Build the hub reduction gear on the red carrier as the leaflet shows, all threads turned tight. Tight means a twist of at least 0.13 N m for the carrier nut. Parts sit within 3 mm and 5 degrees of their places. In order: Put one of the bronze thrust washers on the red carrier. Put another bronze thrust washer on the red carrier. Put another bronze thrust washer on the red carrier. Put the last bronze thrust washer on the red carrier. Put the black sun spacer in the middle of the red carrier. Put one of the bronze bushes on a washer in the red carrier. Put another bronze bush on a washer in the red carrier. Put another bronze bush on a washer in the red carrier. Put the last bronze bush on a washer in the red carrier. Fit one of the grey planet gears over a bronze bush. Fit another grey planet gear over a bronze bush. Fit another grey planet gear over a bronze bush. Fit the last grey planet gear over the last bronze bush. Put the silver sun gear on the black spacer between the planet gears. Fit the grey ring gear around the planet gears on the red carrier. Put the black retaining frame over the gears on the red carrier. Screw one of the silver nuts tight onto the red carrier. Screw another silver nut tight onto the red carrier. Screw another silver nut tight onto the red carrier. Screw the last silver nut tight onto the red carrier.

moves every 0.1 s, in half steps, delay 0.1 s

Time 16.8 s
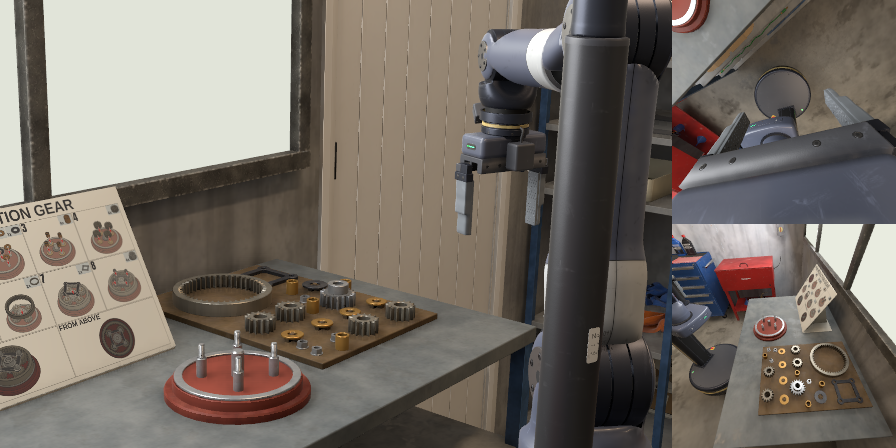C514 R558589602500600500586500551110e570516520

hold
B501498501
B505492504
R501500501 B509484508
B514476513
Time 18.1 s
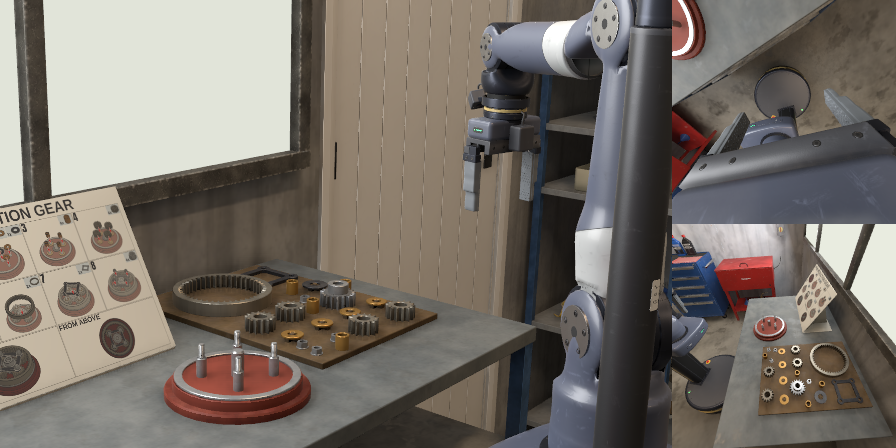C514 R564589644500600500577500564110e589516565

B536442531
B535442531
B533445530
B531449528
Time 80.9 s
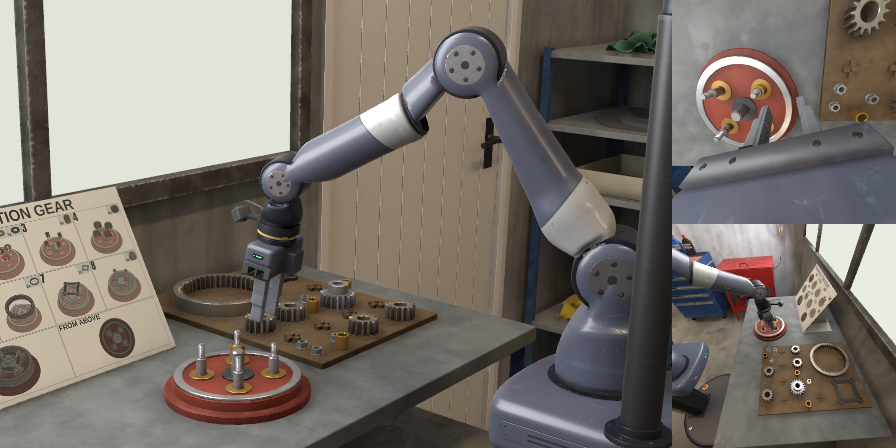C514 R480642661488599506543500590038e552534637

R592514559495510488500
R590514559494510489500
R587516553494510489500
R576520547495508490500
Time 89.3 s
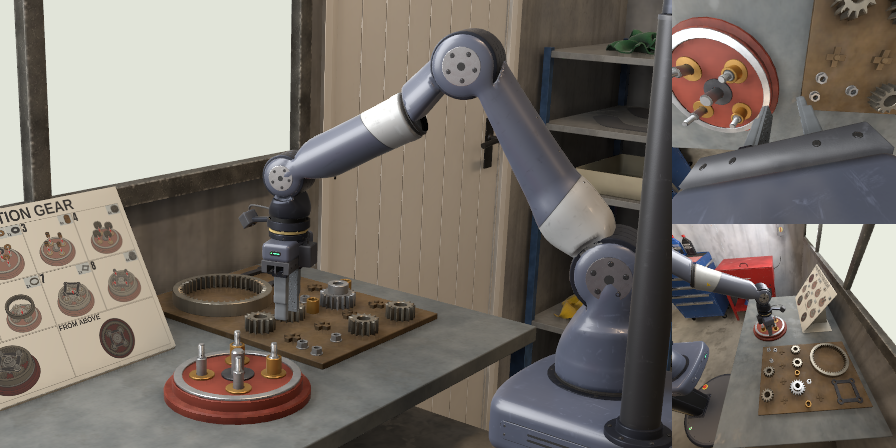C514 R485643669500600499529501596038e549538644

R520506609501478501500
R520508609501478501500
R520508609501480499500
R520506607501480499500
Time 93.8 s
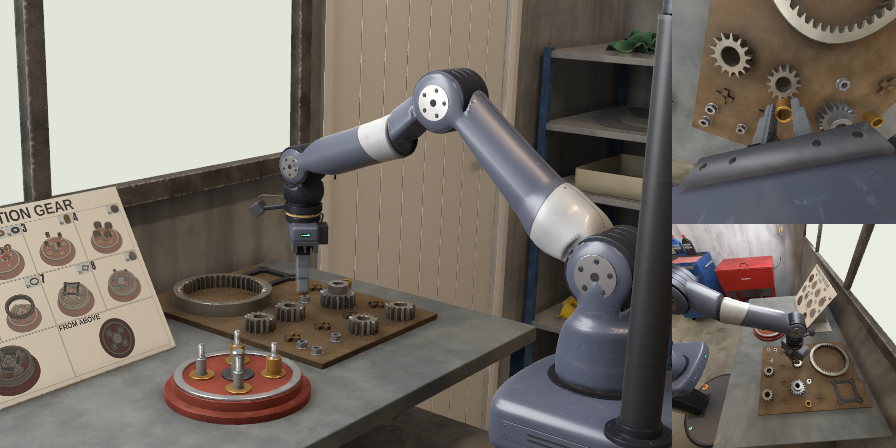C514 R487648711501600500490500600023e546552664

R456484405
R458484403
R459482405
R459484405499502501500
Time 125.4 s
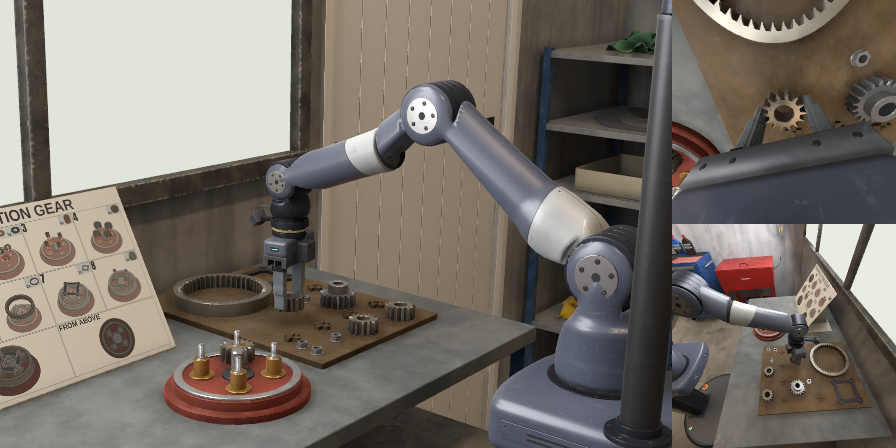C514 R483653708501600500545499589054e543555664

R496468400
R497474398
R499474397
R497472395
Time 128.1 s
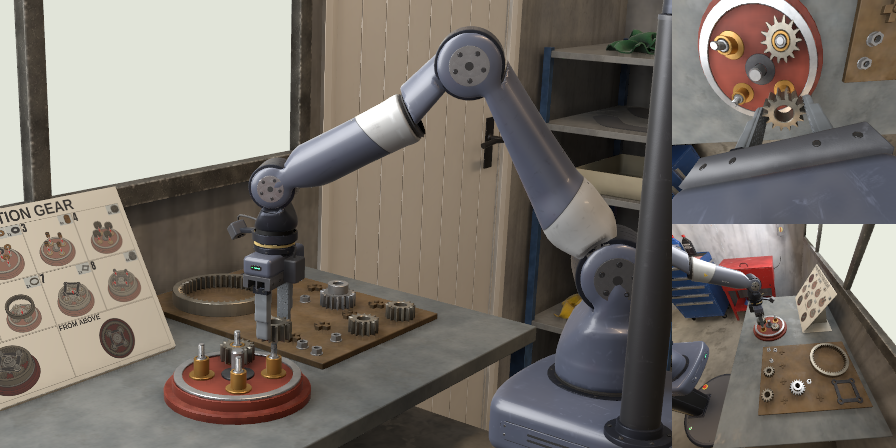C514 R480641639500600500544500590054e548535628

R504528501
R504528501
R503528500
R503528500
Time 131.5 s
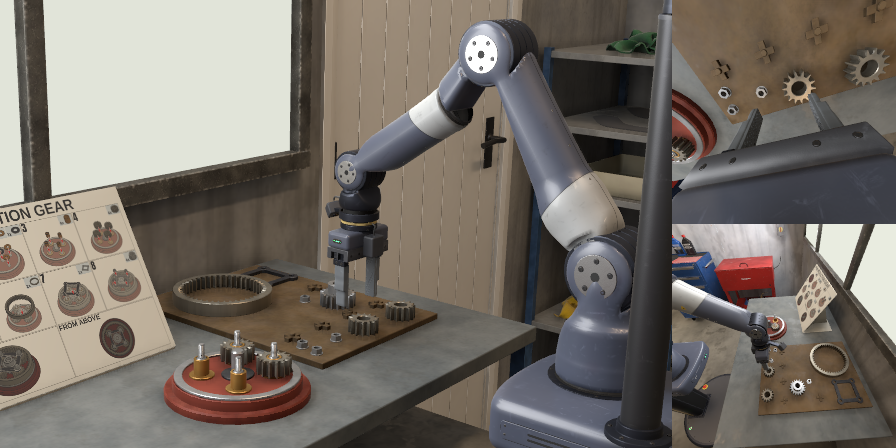C514 R516648698501600499567500574069e562534656

R512528516
R504518501
hold
hold
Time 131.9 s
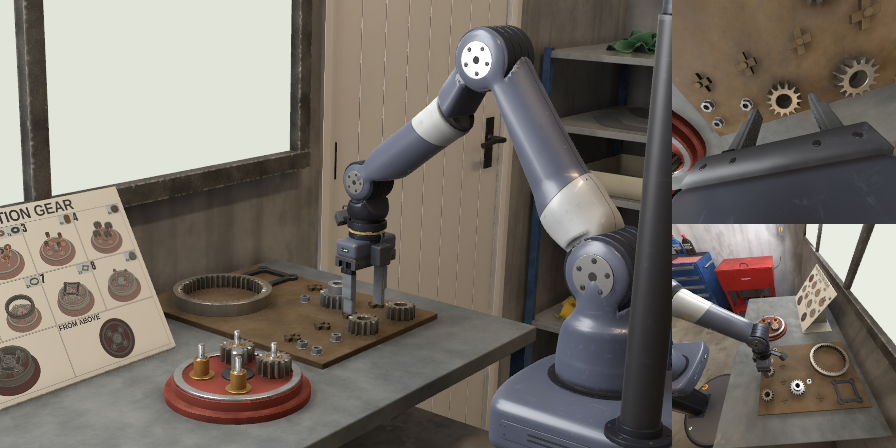C514 R517652701500600500568500573069e562536659

hold
hold
R500500497
hold
hold
R501498499
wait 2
R501512501
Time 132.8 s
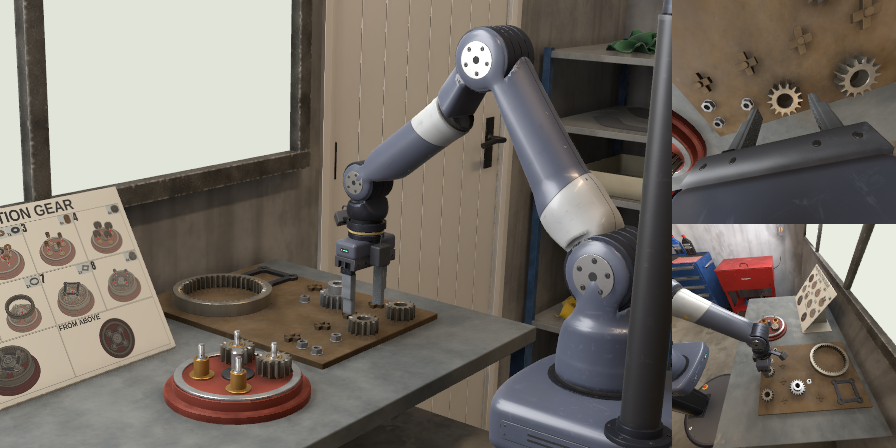C514 R517652700500600500568500573069e562536659

R501526501499500499500
R501532501
R501532501
R503524500
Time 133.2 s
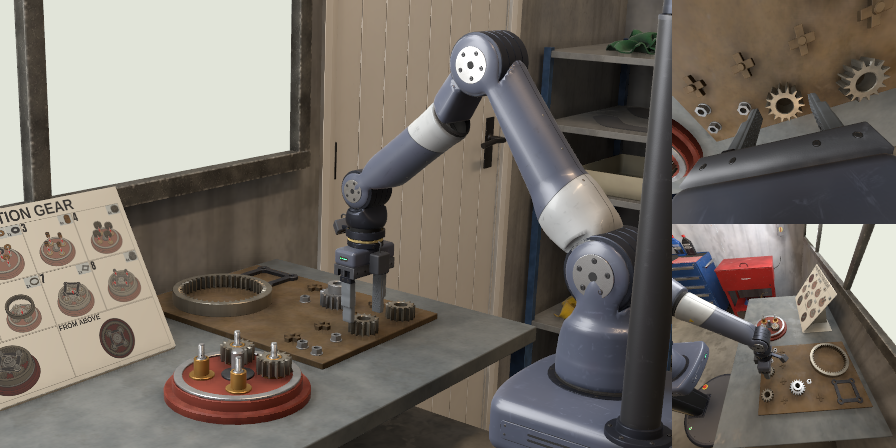C514 R517658701501600499568500573069e559539661

R503516500
R501508499
R501502499
hold
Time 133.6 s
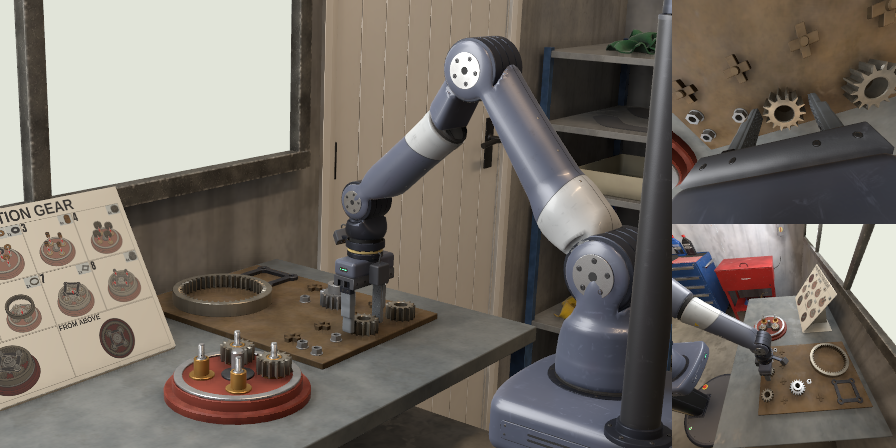C514 R517661701501600499568500573069e558540662

R503498500500500500460
R503498500500500500460
R503498500500500500460
R501498499500500500460
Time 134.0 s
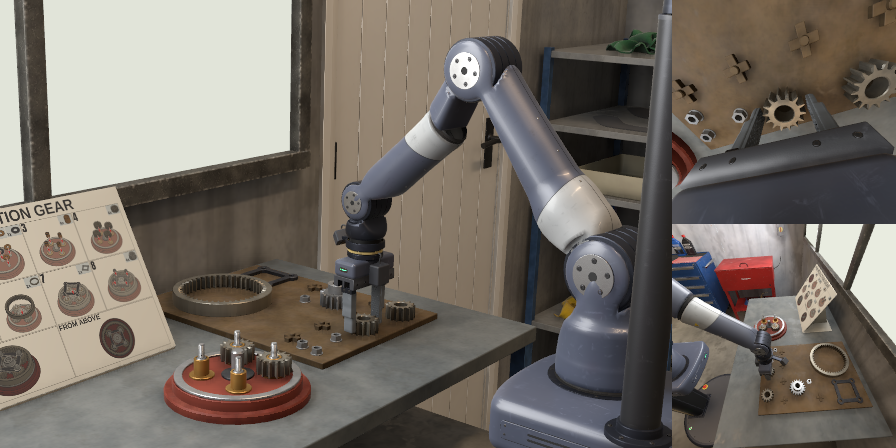C514 R517661701501600499568500573054e558540662

R501500499500500500490
R501500499500500500490
R501500499500500500490
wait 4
R501480499
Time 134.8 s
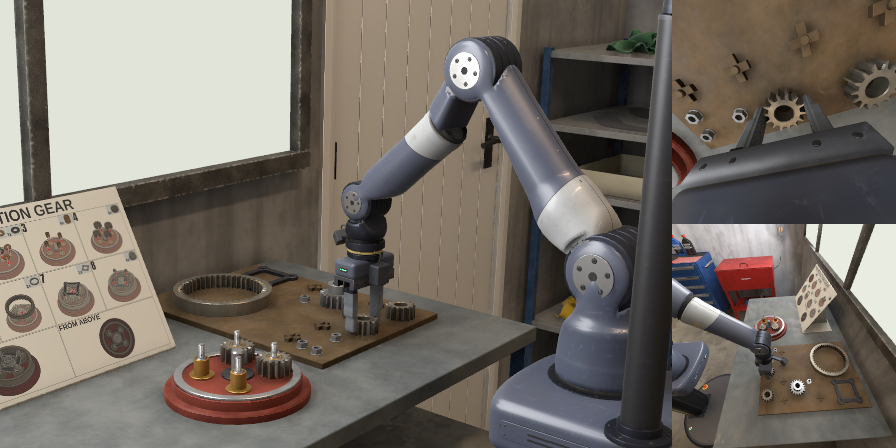C514 R517661701501600499568500573054e558540662

R495460493
R472450472501496501500
R448452448501494501500
R431458430500492500500
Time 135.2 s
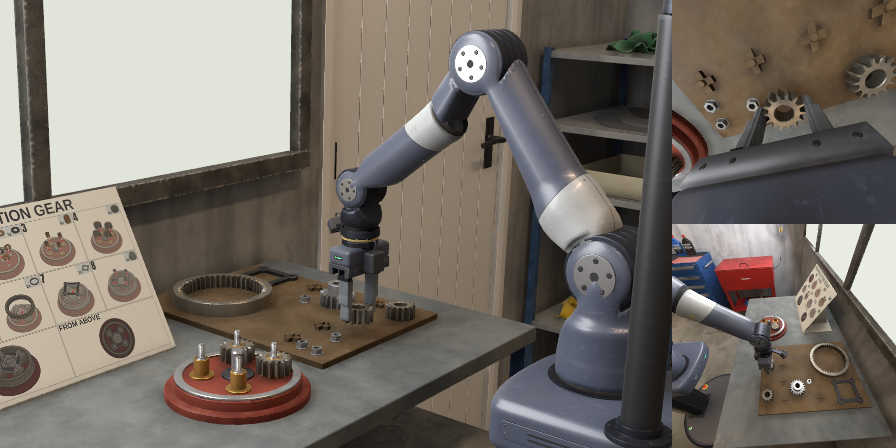C514 R511652695501600500566500575054e558536656

R428468425500490500500
R426474423500490500500
R425474425499490501500
R425474425499490501500
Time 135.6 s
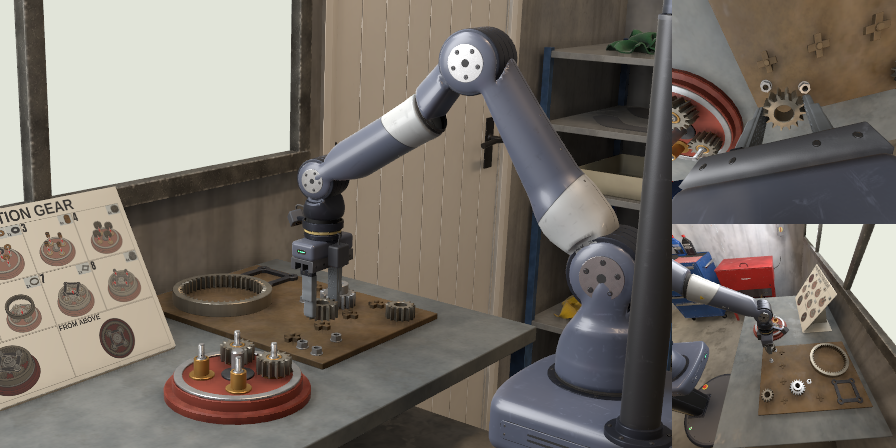C514 R494646678501600500560499580054e552536647

R428472425500490500500
R428472425501490501500
R426474423500490503500
R426474423499490501500
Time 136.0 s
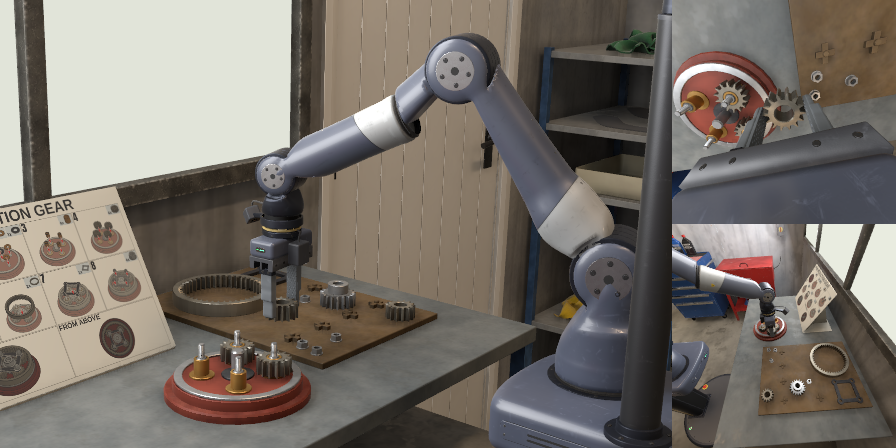C514 R477641661500600501554499584054e546539638

R428474425500490500500
R426472423500490500500
R429476426499490501500
R432490432499492501500
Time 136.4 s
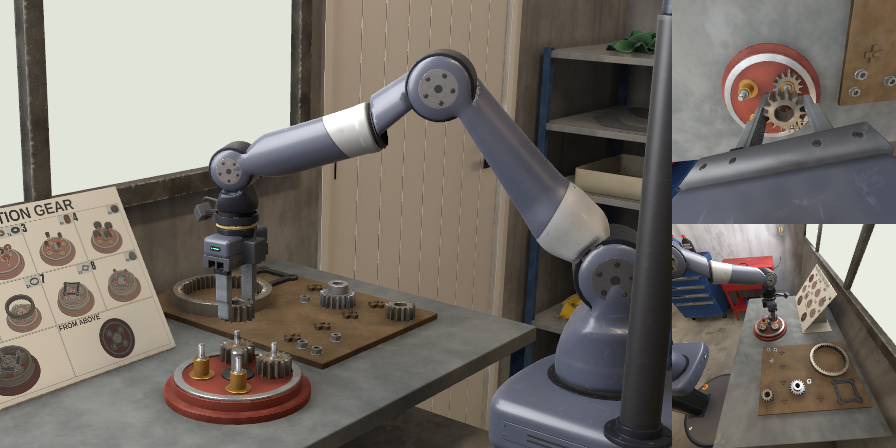C514 R460636644501600501548499588054e537545631

R443506441499492501500
R465522464
R489528488
R501518499501500501500
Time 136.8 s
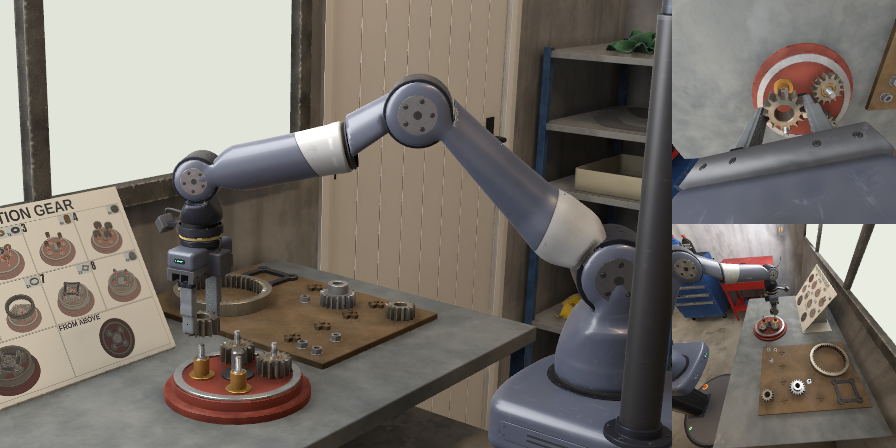C514 R452640636500600500544500590054e530553627

hold
hold
R503496503
hold
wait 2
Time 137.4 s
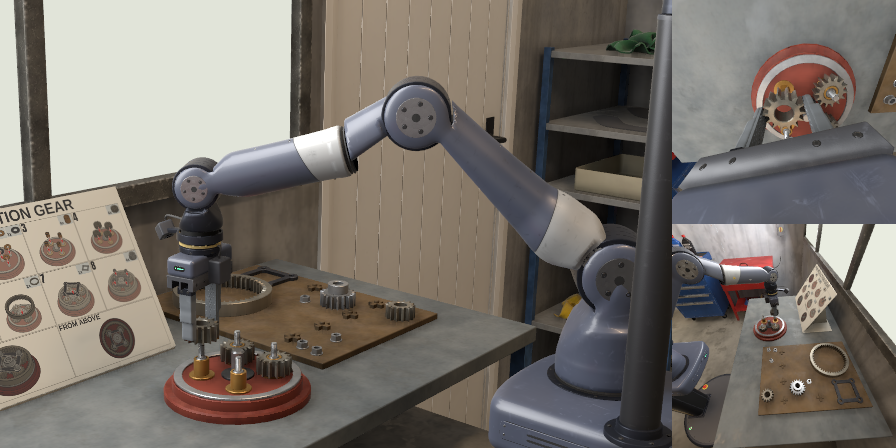C514 R452641636500600501544499590054e530553627

hold
hold
R504496501
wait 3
R503508500
R503520500497500500500
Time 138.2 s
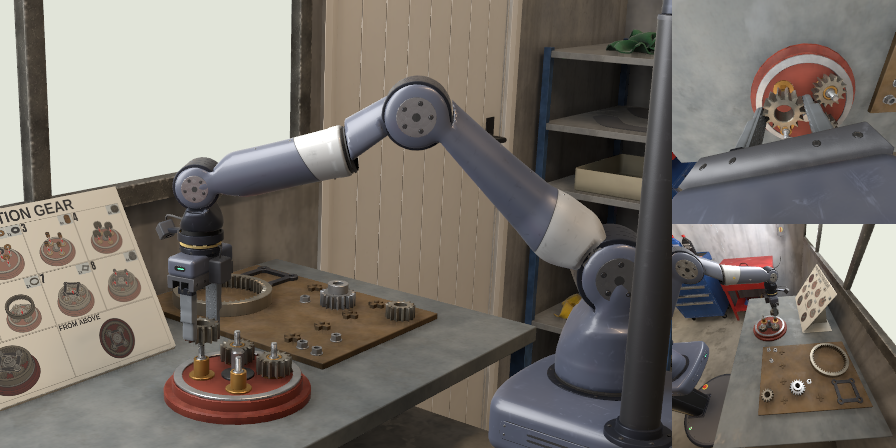C514 R452642636500600501544499590054e530553627

R503526500
R503528503
R501528501
R503528500
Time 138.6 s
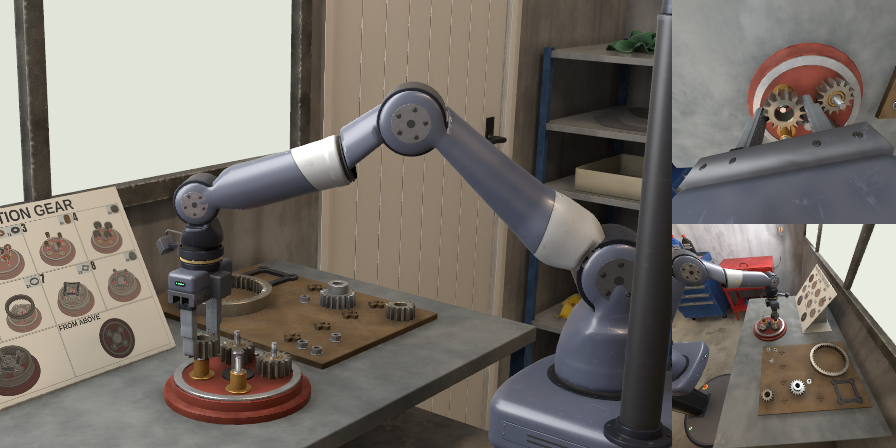C514 R452649636500600500544500590054e528556628

R503528500
R504526501
R504516501
R504510501
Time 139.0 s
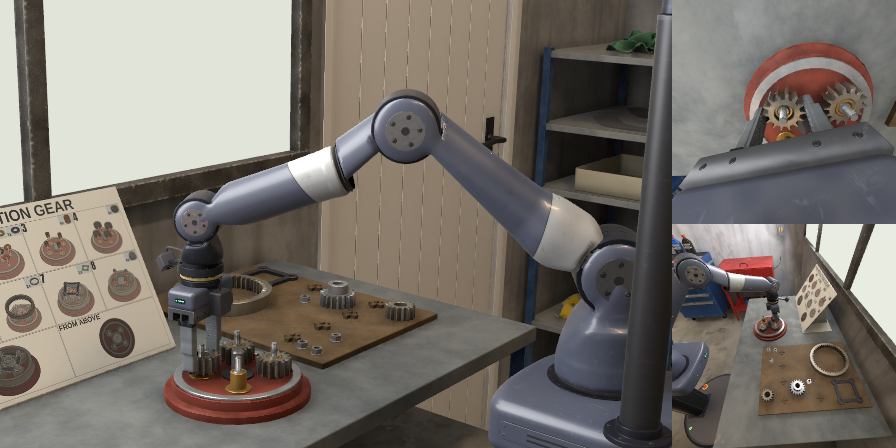C514 R452655636500600500544500590054e527558628

hold
hold
hold
R504498501500500500510
R504498501500500500509
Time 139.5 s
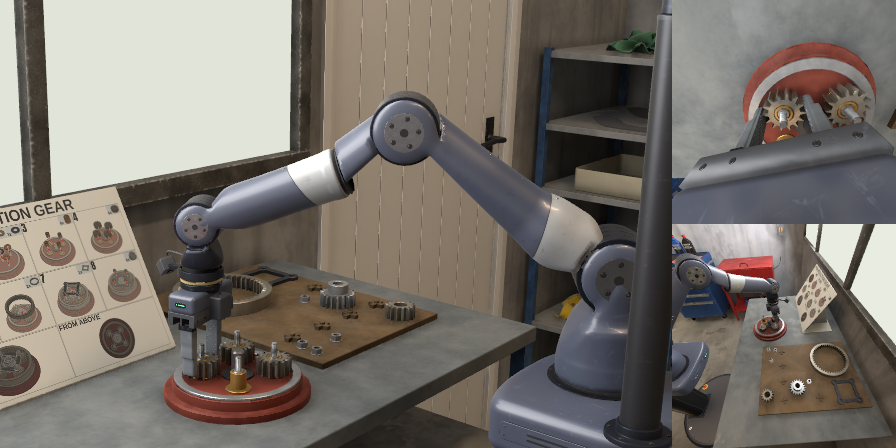C514 R452656636500600500544500590057e526558628

hold
hold
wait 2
R503478500
R504454504
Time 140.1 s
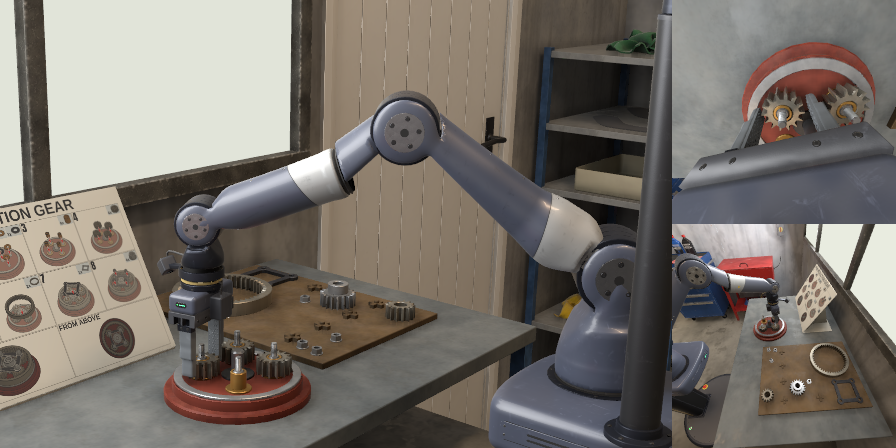C514 R452655636500600500544500590063e527558628

R515430513
R528422528500500500506
R548440548
R566468564500502500500
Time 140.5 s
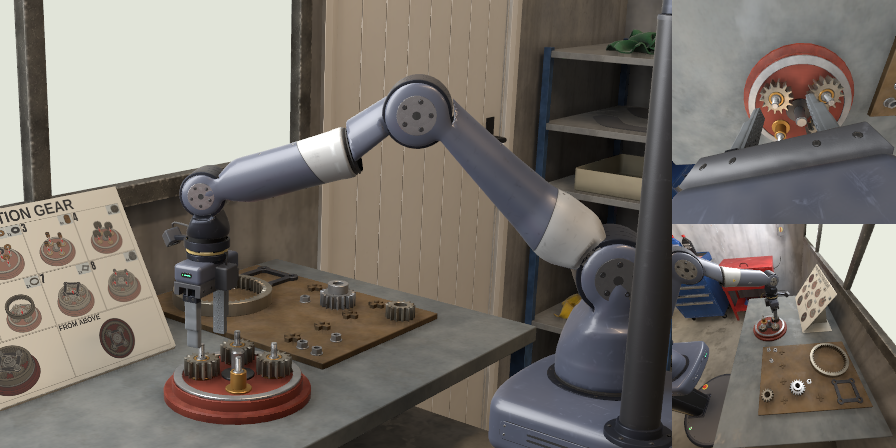C514 R456641641500600500544500590068e534548630

R574488574
R574502574500502500500
R575508575501504499500
R575508575
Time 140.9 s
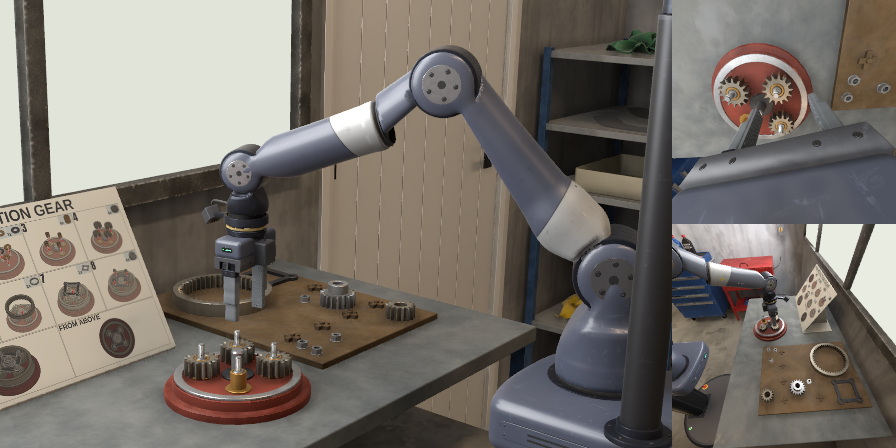C514 R472639656500600500546500589069e544540637

R574506574500502500500
R575506575
R575508575500502500500
R575508575501504499500
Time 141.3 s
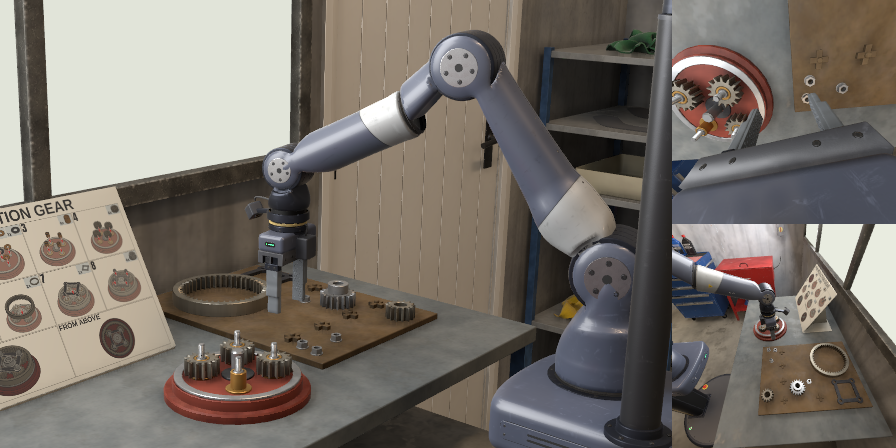C514 R488641673500600499547501588069e552536645

R575506575
R575506572
R575508572501502501500
R574508574
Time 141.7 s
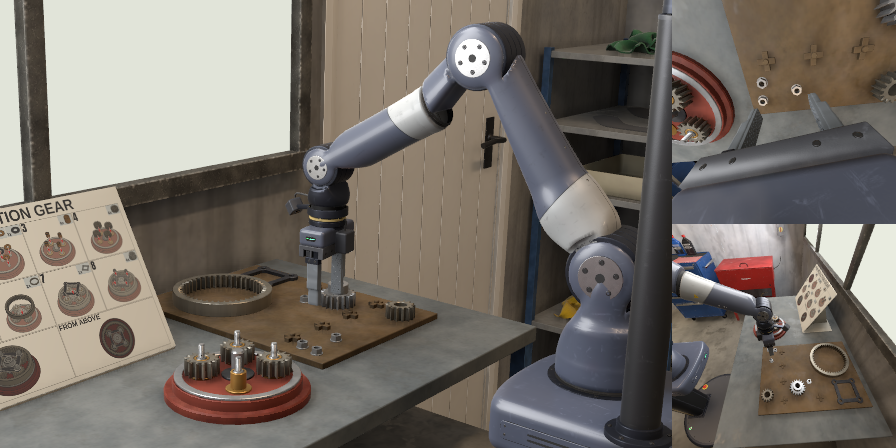C514 R504643689500600500549500587069e560534652

R575508575501502499500
R574508574501504499500
R572508572
R574508574500502500500
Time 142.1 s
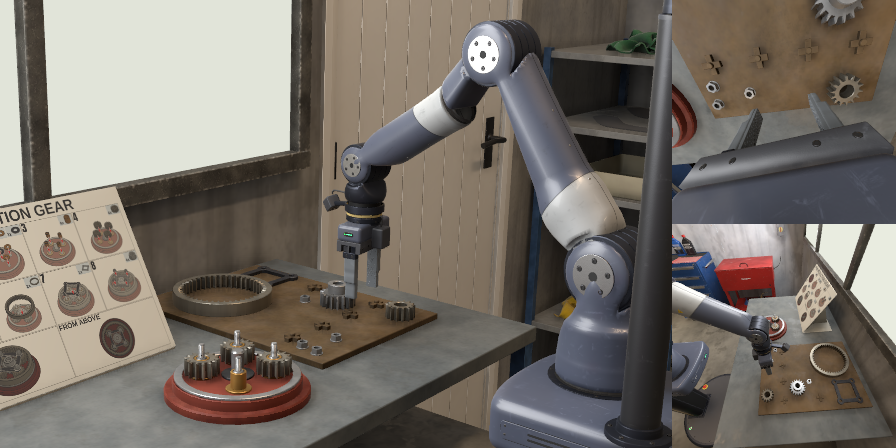C514 R520645706500600500551500586069e566534660

R571512571500502500500
R563516562
R539524537501502499500
R515528513
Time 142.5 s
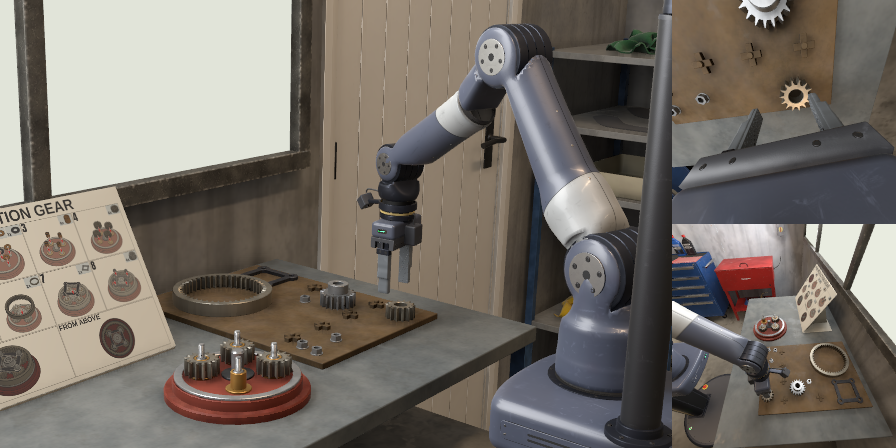C514 R534649720500600500552500586069e570537667

R504520501
hold
hold
hold
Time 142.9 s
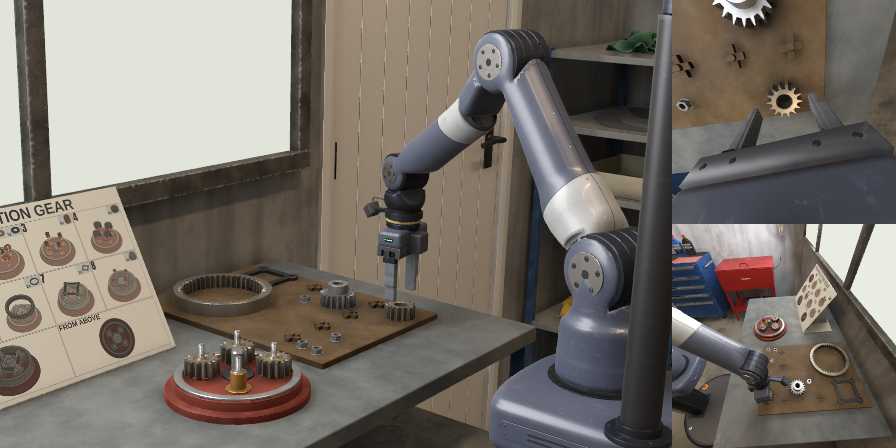C514 R535652721500600500552500585069e570538669

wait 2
R500498497
hold
R500500497
hold
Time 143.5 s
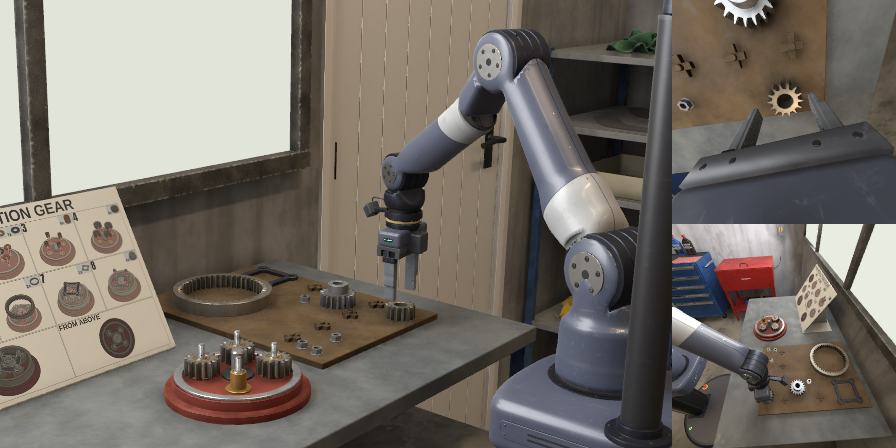C514 R534652720500600500552500585069e570538668

hold
hold
R501512501
R503526503
R503532500
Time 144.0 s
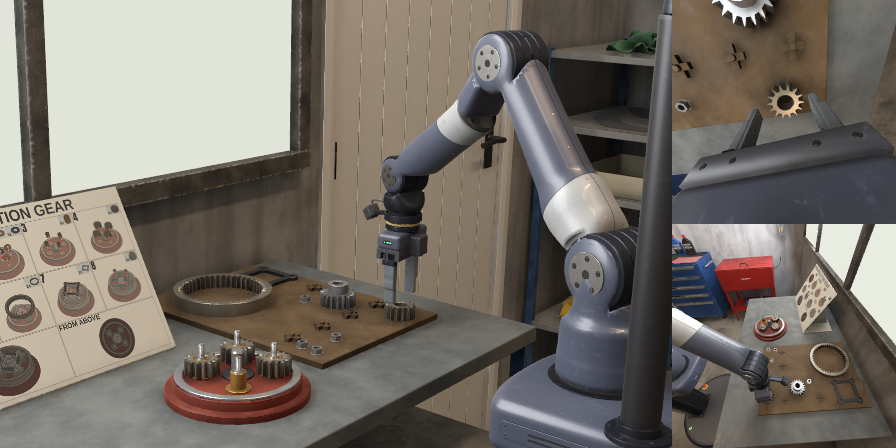C514 R535655721500600500552500585069e569539670

R501532499
R501526499
R503518500
hold
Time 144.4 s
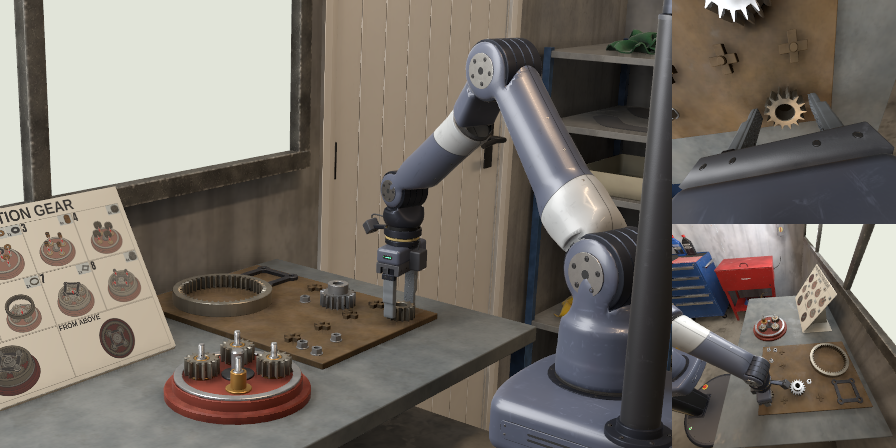C514 R535661721500600500552500585069e567542672

R501500499
R501498499499500501460
R501498499499500501460
R500500500500500500460
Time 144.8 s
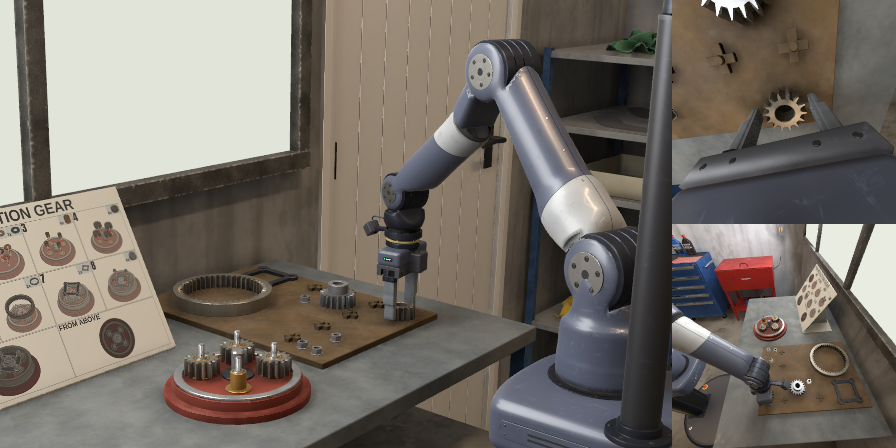C514 R535661721500600499552501585058e567542672

R500500500500500500460
R501500499500500500490
R501500499500500500490
R501500499500500500490
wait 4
R501478499
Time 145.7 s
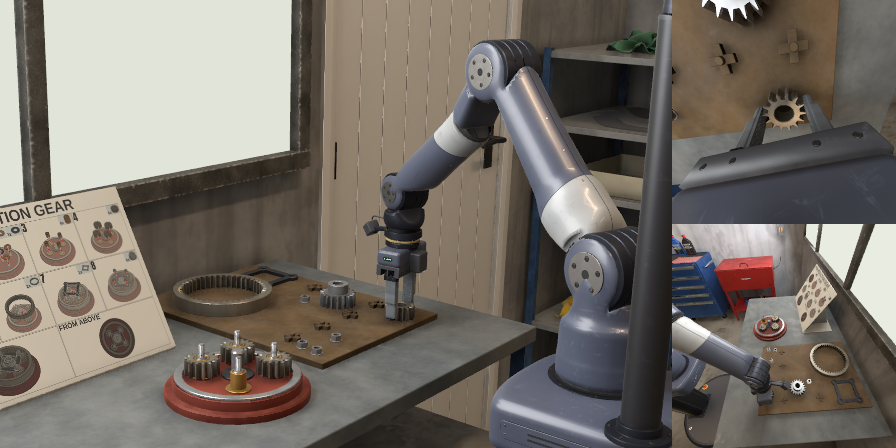C514 R535661721500600500552500585054e567542672

R498458493
R481442473
R464436447500498500500
R449452425
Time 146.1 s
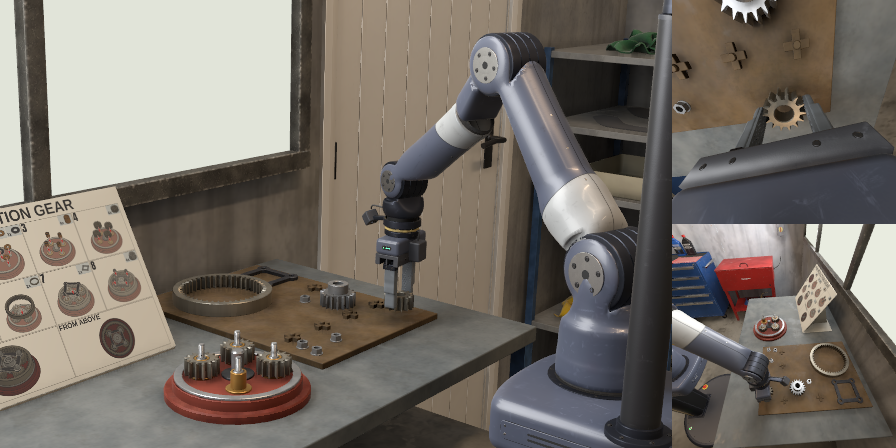C514 R532652716500600500552500585054e569536665

R441474413500498500500
R438486410500496500500
R438484410
R437484409
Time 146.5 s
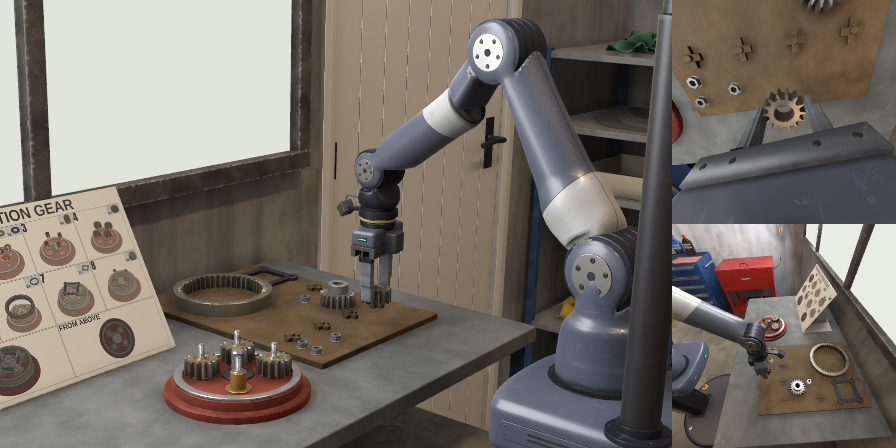C514 R519647698501600500550499586054e564532654

R438484407499498501500
R440486408499496501500
R437484409
R437484409500498500500
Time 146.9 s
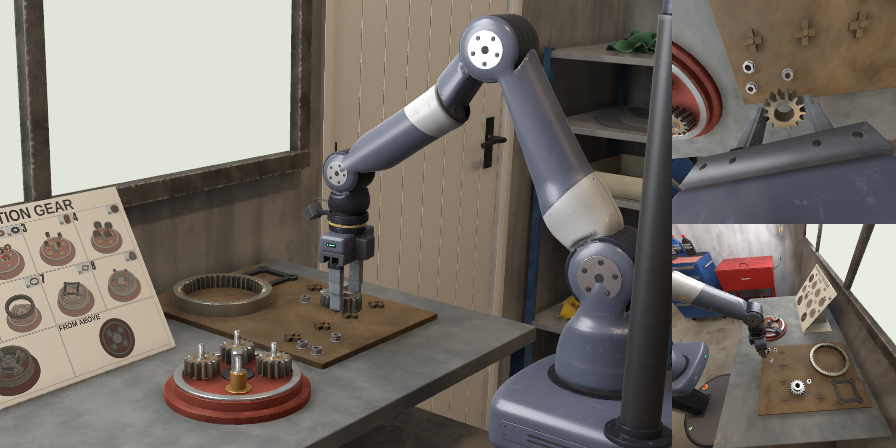C514 R505644678500600500549500587054e559531644

R440484408500498500500
R440484408500496500500
R440486408
R440486411499498501500
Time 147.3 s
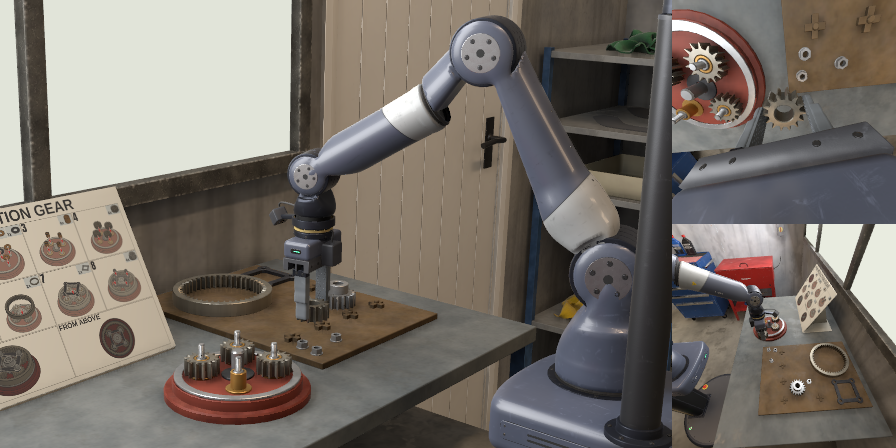C514 R491641658501600501547499588054e554532635

R438484410499498501500
R438484410499498501500
R440486411500496500500
R441486413
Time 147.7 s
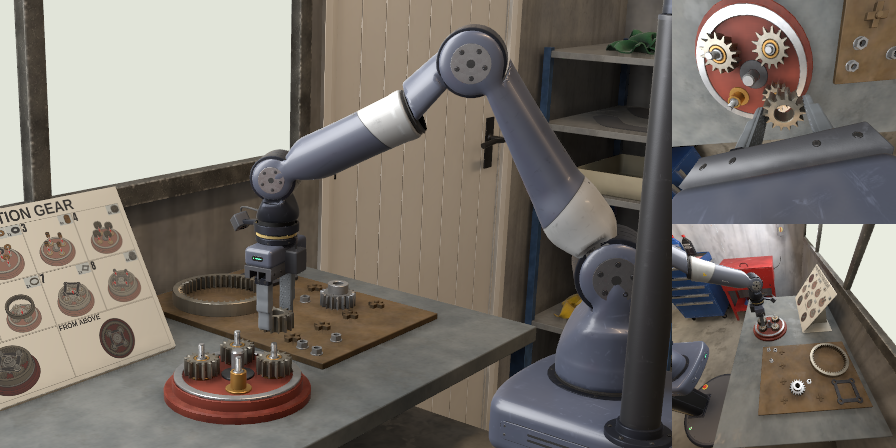C514 R477638638501600501546499589054e546536626

R447492418499498501500
R469510451
R489524482
R500518497
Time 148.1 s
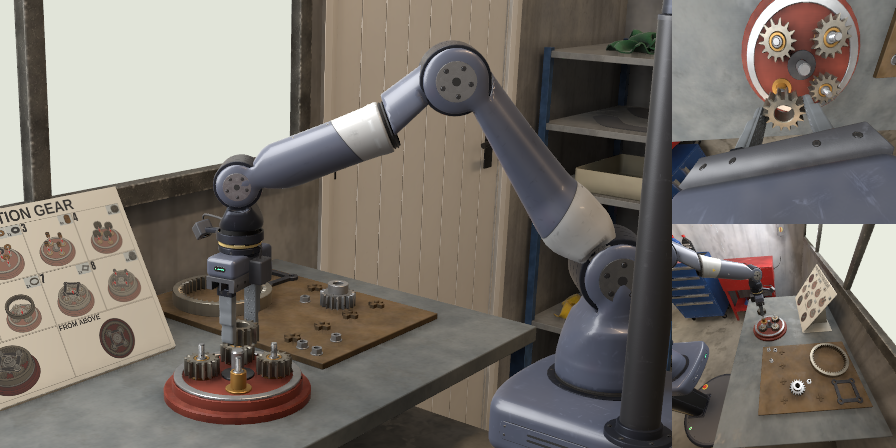C514 R467639624501600501544499590054e541541621

hold
hold
R501496501
hold
hold
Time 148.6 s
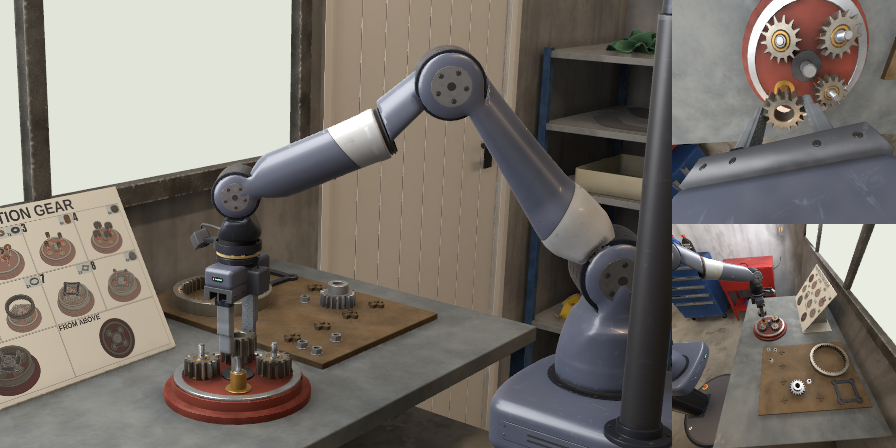C514 R467641623500600500544500590054e540541621

hold
hold
hold
R504496501
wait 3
R504508501
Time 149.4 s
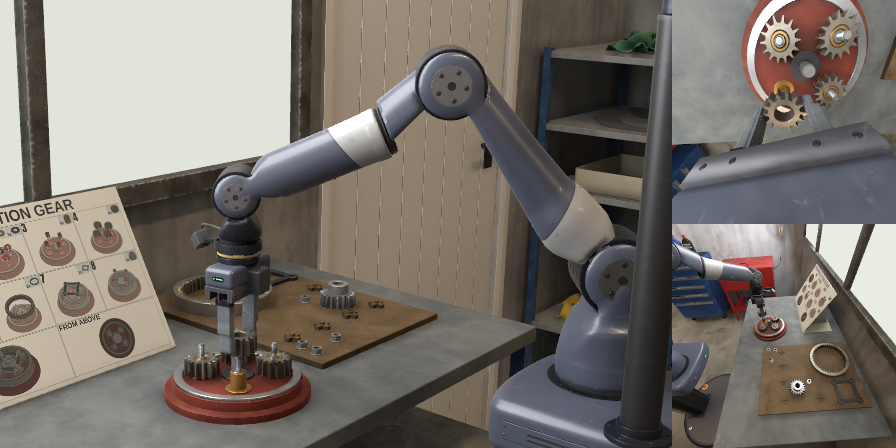C514 R467641624500600500544500590054e540541621

R504520501
R503528503
R503530500
R503530500
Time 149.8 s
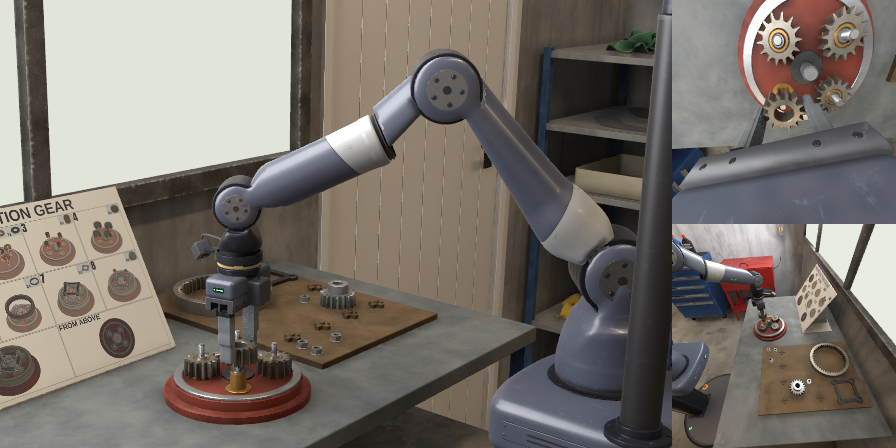C514 R467647624500600500544500590054e538543621

R503528500
R501526501
R504528501
R504518501
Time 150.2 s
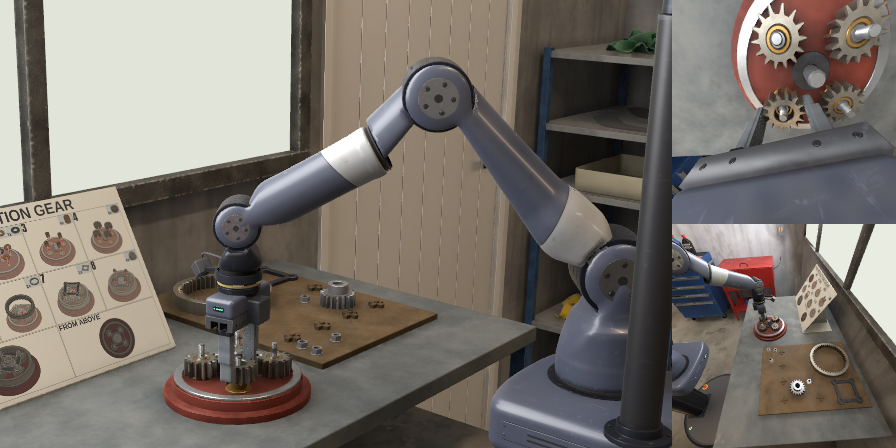C514 R467654624500600500544500590054e536546622

R504510501
hold
hold
hold
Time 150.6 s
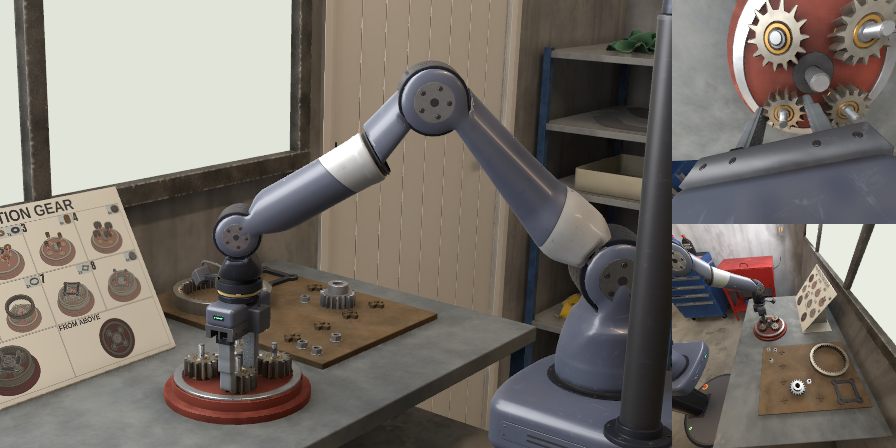C514 R467656624500600500544500590054e535547622

R504498501501500501510
R504498501501500501509
hold
hold
hold
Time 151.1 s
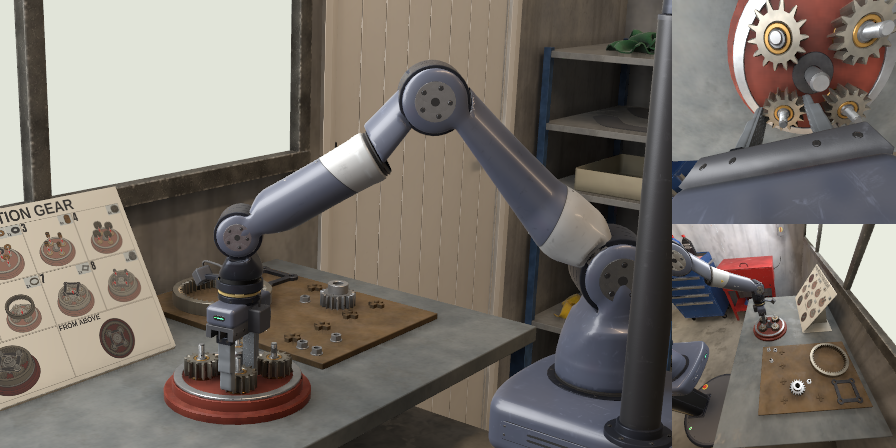C514 R467656624500600500544500590055e535546621

hold
hold
hold
R501478501
R503456505500500500491
